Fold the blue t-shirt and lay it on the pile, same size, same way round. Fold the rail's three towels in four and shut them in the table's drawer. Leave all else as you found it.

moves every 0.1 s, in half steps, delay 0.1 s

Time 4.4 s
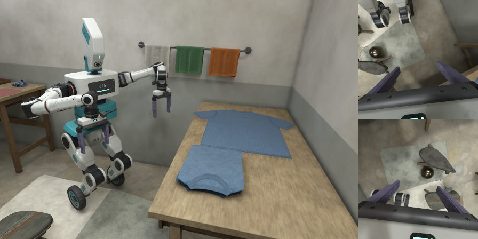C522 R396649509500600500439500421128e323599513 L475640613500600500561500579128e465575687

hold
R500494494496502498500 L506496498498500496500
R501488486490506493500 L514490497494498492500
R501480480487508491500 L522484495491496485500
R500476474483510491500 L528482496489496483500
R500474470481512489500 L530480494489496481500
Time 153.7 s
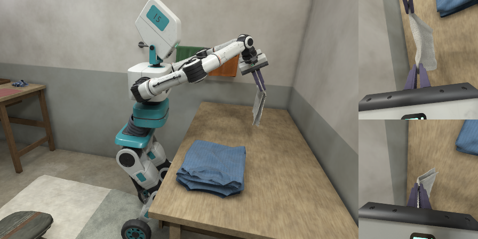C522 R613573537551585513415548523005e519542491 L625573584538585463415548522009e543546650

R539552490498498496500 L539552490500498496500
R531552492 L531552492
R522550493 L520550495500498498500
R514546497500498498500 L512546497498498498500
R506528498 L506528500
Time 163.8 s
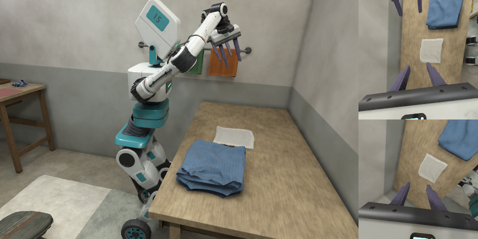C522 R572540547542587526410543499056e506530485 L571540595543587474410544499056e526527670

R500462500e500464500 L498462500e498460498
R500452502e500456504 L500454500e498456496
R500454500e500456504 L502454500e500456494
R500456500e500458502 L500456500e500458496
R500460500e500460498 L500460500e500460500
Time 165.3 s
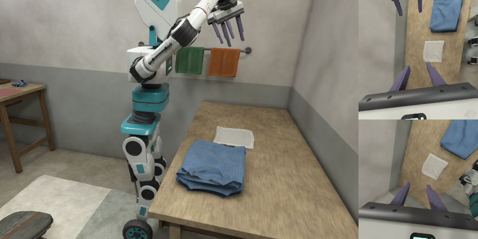C522 R572516546542587526410544499056e506505485 L571516595543587474410544499056e525502671

L500498500
B500500505
B500500512
B500500519
B500500526
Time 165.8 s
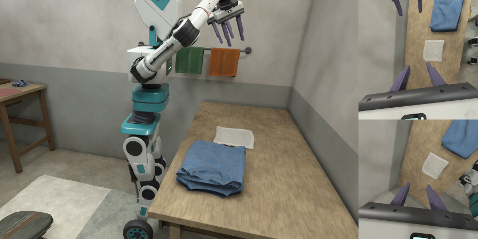C522 R573516549541587527410544496056e508505486 L571516598543587475410544497056e524502672

L500500502 B500500534
R500500502 B500500541
B500500547
B500500553
L498500502 B500500559
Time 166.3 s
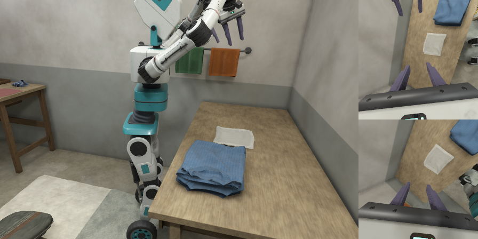C522 R577516568536587533412543483056e521505495 L568516616547587482412544483056e511502681

R500498502 B500500564
B500500568
B500500572
B500500576
R500500500 L500498500500498502500 B500500578
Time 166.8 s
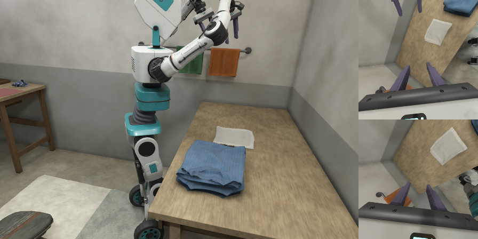C522 R577515601526587541419543461056e541505515 L555516645550587495419544461056e485502693

B500500580
L500500500 B500500581
B500500582
B500500582
B500500581
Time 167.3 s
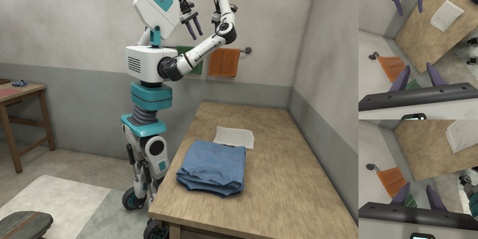C522 R566515639512587548435543437056e558505546 L532516674548587510436543437056e451502698

B500500579
B500500577
B500500574
B500500570
B500500566
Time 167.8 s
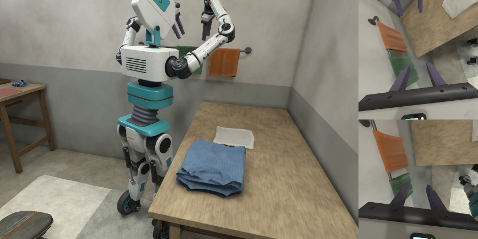C522 R545515671498587549456543421056e565505580 L502516694543587524457543421056e417502692

B500500561
B500500555
R502500500 B500500550
B500500544
B500500537
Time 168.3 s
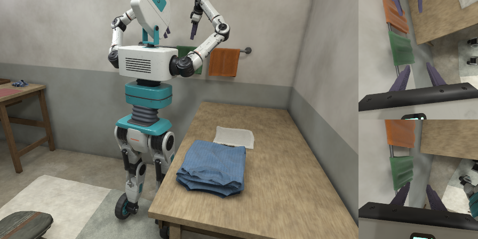C522 R522515690487587547476543413056e563505609 L475515703536587533477543413056e390502680

R502500498 L502500500 B500500529
B500500522
B500500515
L502500498502502500500 B500500508
B504500502
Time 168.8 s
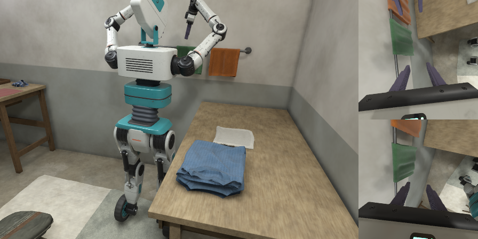C522 R514515695483587546483544412056e561505617 L467515704534587536483543412056e384502675

L502500500500500500500 B516500500
B531500500
R504504508 B544500500
B552500500
B557500500
